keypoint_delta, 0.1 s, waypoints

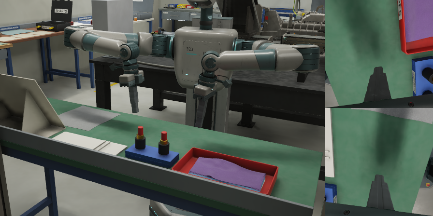R -112 547 1491, 10 99 -8, 46 3 89, 0. L 154 542 1321, -13 99 0, -46 -5 -89, 0. Base. Camera 645, 1 34 94, 100 -1 0

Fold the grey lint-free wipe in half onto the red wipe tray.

R462507528493499487497502495 L437508553494497488498500496
